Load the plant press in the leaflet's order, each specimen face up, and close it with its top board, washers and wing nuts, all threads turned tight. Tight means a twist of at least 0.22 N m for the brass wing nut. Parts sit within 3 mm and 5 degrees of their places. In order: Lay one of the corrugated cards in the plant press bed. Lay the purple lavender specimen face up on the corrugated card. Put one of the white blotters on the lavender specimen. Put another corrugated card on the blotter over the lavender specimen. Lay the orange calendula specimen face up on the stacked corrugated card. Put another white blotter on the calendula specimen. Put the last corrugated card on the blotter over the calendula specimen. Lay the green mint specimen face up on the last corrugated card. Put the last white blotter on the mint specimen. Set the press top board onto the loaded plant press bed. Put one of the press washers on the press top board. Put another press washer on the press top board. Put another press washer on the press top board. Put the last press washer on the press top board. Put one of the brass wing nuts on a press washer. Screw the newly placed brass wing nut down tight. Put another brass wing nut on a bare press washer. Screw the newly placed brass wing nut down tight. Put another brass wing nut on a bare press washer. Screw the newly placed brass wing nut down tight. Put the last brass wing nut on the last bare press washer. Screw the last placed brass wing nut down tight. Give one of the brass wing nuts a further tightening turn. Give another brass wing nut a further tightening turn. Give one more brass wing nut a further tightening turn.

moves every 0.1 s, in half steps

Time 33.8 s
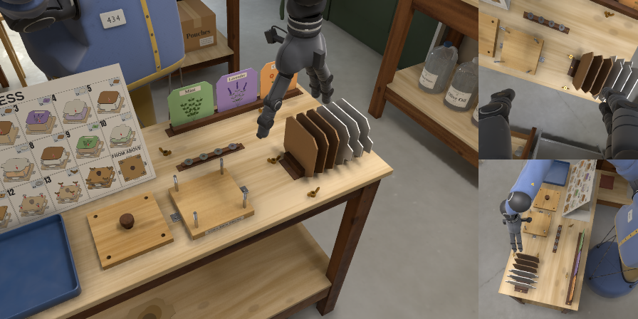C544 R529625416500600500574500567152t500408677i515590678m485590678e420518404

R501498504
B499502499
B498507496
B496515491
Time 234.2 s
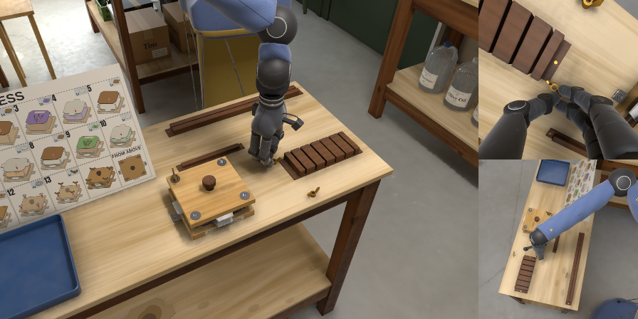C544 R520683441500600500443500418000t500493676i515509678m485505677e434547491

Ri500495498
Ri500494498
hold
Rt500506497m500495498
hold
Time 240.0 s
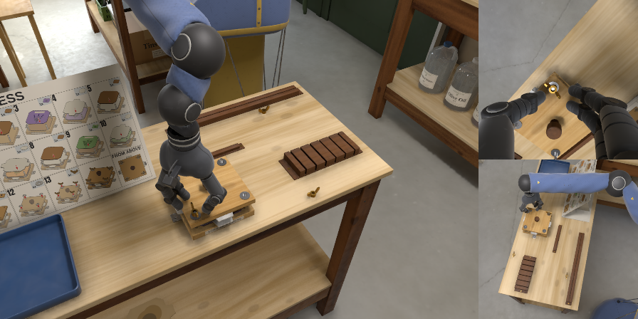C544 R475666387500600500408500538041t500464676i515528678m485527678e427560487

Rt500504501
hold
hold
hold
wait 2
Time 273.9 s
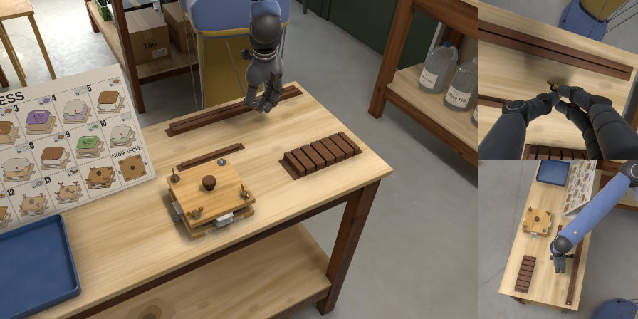C544 R517671479502599515578489562000t500492675i515508677m485504676e415549493

R464466400496498503500e494476511
R464468398496498501500e497482509
R462472401496498501500e499488506
R460472399496498501500
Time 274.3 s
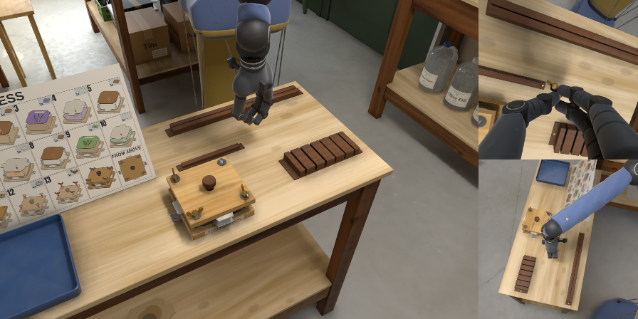C544 R508665458502599514577490563000t500492675i515508677m485504676e414544496

R462474399494498503500
R461476397494498503500
R461478397494498501500
R462484405494496501500e524498496
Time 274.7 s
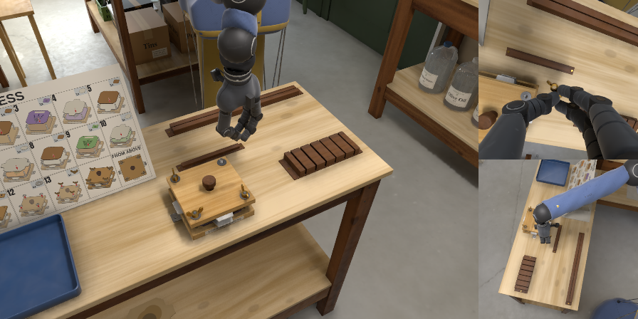C544 R499660436502599512576491564000t500492675i515508677m485504676e416543496

R466494414e529502493
R477502435494498501500
R485512458494498501500
R493516479
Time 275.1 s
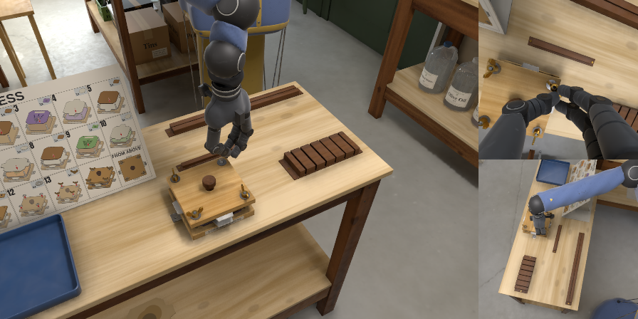C544 R494662424501600509575493566000t500492675i515507677m485504676e420544495

R497512494
R502506502
hold
hold
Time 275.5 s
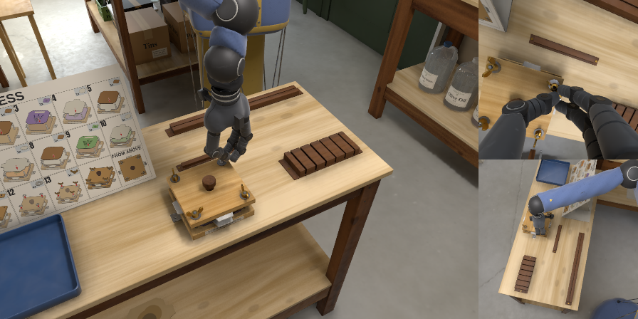C544 R494663423501600508575494566000t500492675i515508677m485504676e420545494

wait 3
R500498502498500500500
R499500504
R499502504496500501500
R500504502
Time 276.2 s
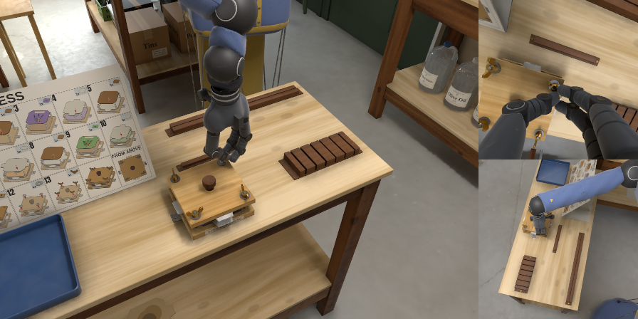C544 R494664423501600507575495566000t500492675i515508677m485504676e419545494

R500506502
R502508502
R500504502500508500500
R500500500500524500500
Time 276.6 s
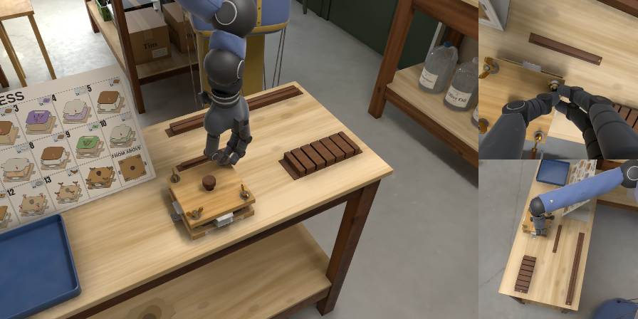C544 R494666423501600507576495565000t500492675i515508677m485504676e418546494

R498498498500534500500i500493497
R497498496500538500500t500505498
R497498496500538500500
R495498497500540500500e489516496
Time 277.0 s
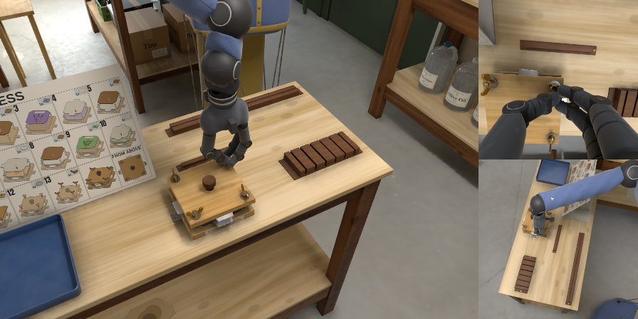C544 R493666422502600506589495546000t500492675i515508678m485504676e416550493

R498498498500532500500
hold
hold
hold
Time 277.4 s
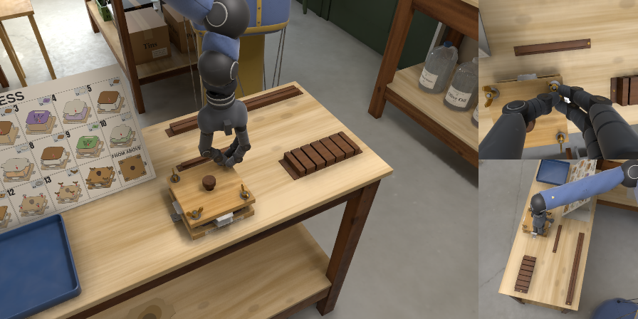C544 R493666422503600506595495530000t500492675i515508678m485504676e414551493

R500498502498500500500t500503499i500496499m500498500
R501498504t500501500i500499500m500499500
R501498504496500503500t500498500i500501500m500501500
R503498506494500503500t500497500i500503500m500503500
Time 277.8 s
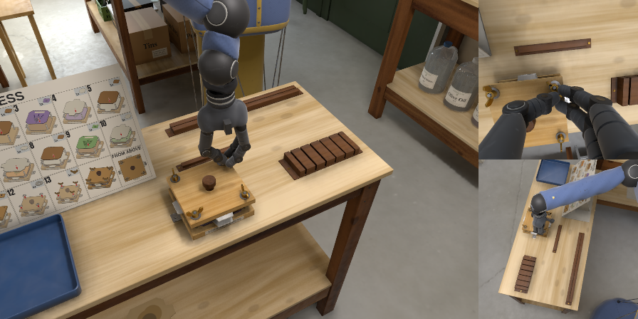C544 R492666422503600505595496530000t500491675i515509678m485505677e414550493

R503498508494500503500t500496500i500504500m500504500
R501496508494500503500t500491500i500509499m500510500
R501496508494500503500t500479501i500516500m500518501
R503496506496500503500t500476501i500515500m500518501
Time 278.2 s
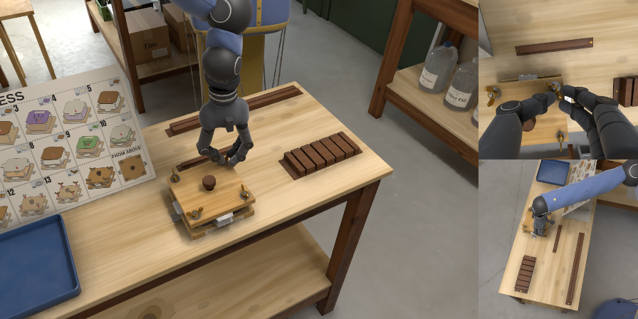C544 R493666422501600501595499530013t500481676i515518677m485515677e413549493

R503496504m500513501
Rt500497500
Rt500504500
Ri500501500
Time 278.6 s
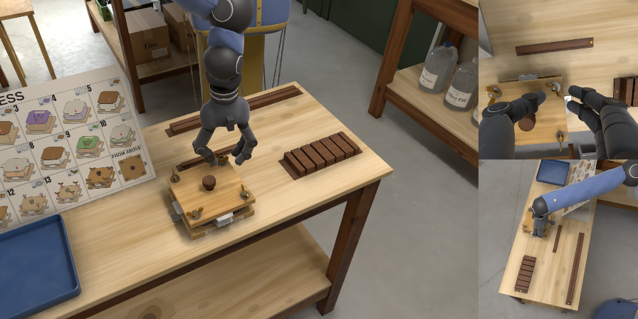C544 R493666423500600500595500530038t500467676i515528678m485528678e414549494

R499496508m500501500
R494496527
R491498546
R508498551
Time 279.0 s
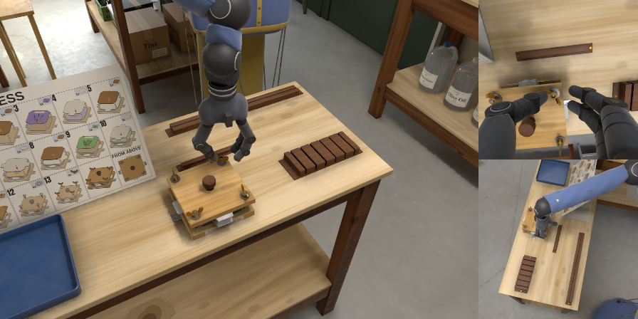C544 R491666427500600500595500530036t500469676i515528678m485528678e410549495

R534498545
R552498520t500502500e539500492
R555498491
R539498463500500500500t500504500
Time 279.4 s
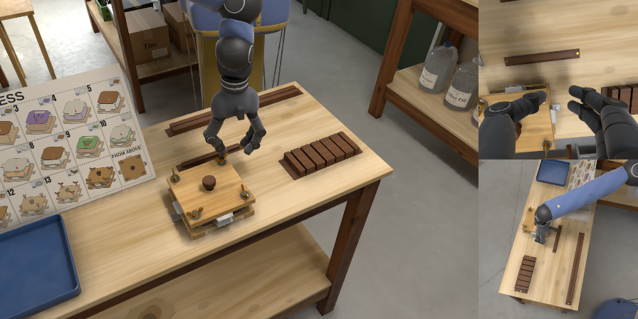C544 R499666431500600500595500530038t500468677i515528678m485528678e415548494

R514498447
R480498451t500502500
R456498468
R445498501t500497500
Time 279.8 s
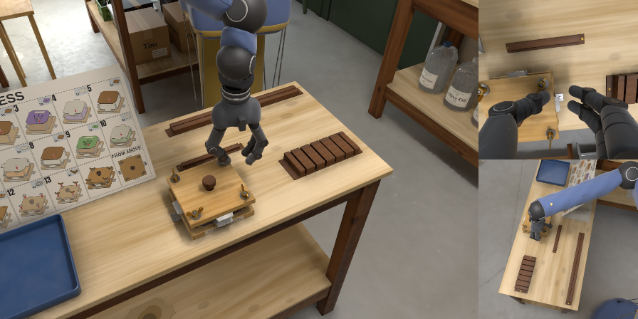C544 R498666422500600501595500530031t500475676i515528678m485529678e418550493

R452498528t500496501
R478496550t500495501e461494510
R507496556t500496501e483494507
R537496543e514498498
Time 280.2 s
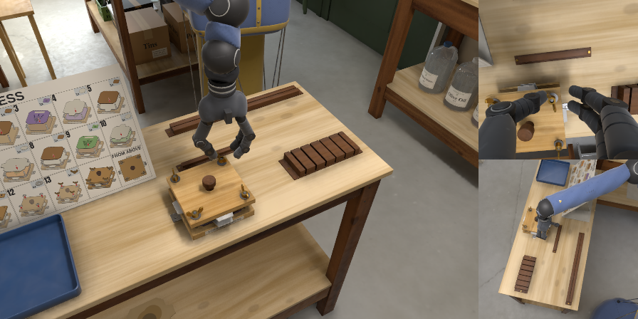C544 R492666430500600500595500530038t500468677i515528678m485529678e409548495

R554500520
R553498488
R538500461t500504499
R510498446t500504499
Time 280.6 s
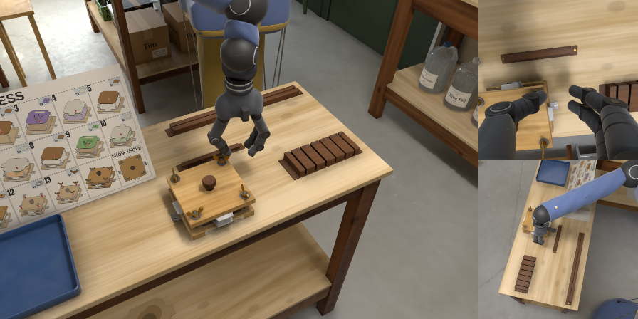C544 R501666429500600500596500529037t500469677i515528678m485529678e417549493

R480500449
R453498473
R443498501e459498509
R454496532t500496501
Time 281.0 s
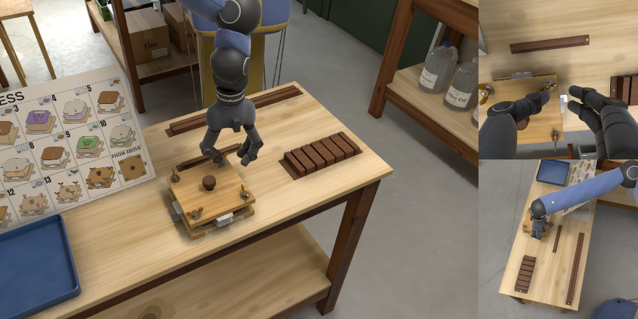C544 R496666422500600500595500530032t500473676i515528678m485529678e415549493

R478496550t500496501
R509496553t500497501
R537498543
R555498515
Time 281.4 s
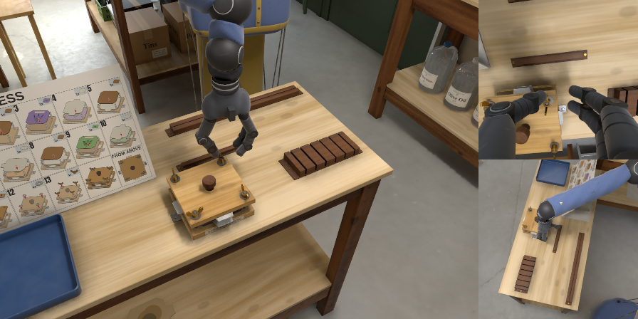C544 R495666432500600500595500530039t500467677i515528678m485529678e410548495

R555500487t500503499
R534498460t500504499e552508486
R509498444t500504499
R476498451
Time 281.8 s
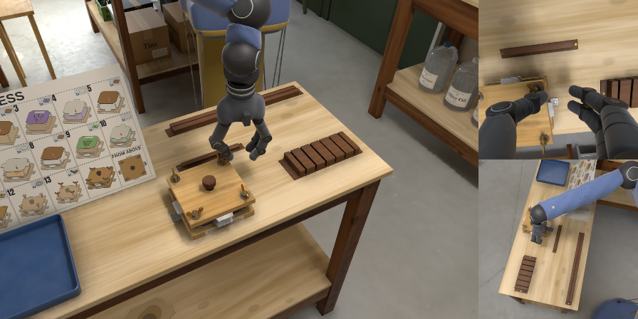C544 R501666426500600500596500529034t500472676i515528678m485529678e419549492

R453498473
R446498505t500497501
R452496532t500496501
R482496552t500496501
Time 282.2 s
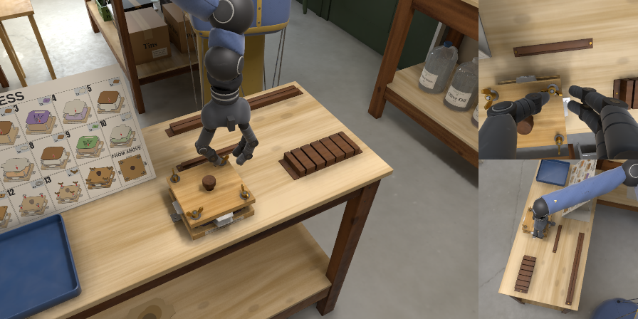C544 R492667425500600500595500530034t500472676i515528678m485529678e411549494

R511496555t500497501e485494506
R541498540
R555498515
R552498484
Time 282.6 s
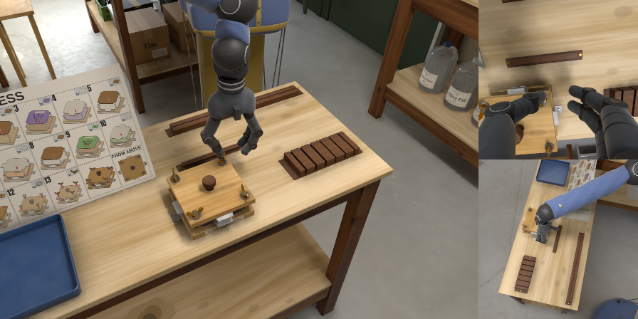C544 R498667432500600500595500530040t500466678i515528678m485529678e413548494

R534498458t500504499
R503498445t500503499
R474500451
R452500477e476504504
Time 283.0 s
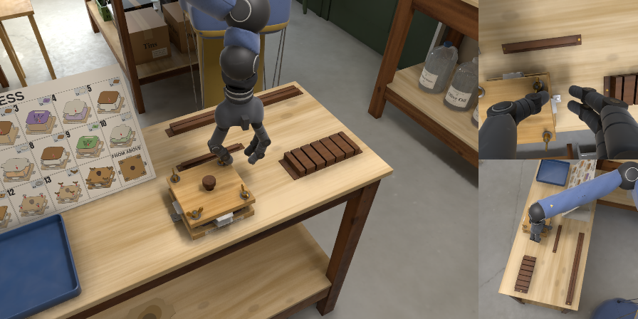C544 R501667424500600500596500530033t500473676i515528678m485529678e419550492

R444498507
R457496535t500496501
R480496552
R514498552t500497501
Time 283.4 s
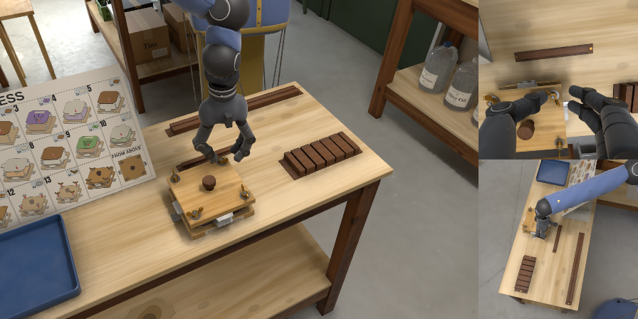C544 R491667428500600500595500530037t500469677i515528678m485529678e409549495

R537498541
R534498523
Rt500503499
Rt500504499
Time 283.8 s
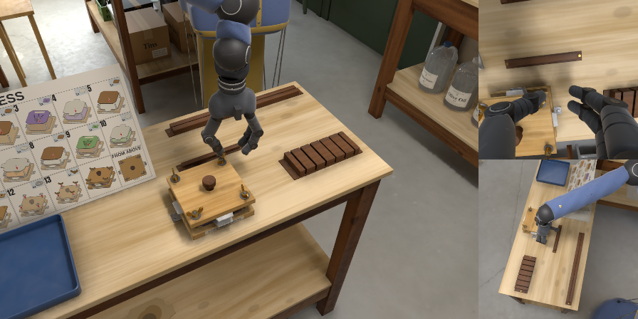C544 R497667433500600500595500530039t500467677i515528678m485529678e411549494

Rt500504499
R501496504t500504499
R501492504t500504499
R499486504500498500500t500504499e502492502
